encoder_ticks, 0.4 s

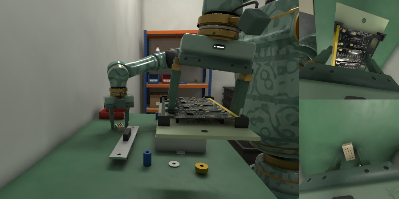R joints 91 6 -96 50 -122 94 85, 618 -70 18, -1 -1 -100, -93 -37 1, 46. L joints 120 79 -103 131 122 -104 -10, 407 335 174, 14 -1 -99, 99 -7 14, 96. Torso joints 250. Base. Camera 498 654 249, 0 -99 -17, -100 0 0
3083,2119,961,2619,659,3120,3014,46,3414,2952,874,3540,3442,863,1934,96,250,0,0,2048

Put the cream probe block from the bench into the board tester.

3083,2121,964,2619,661,3118,3013,10,3415,2953,876,3541,3443,863,1934,86,251,0,0,2048
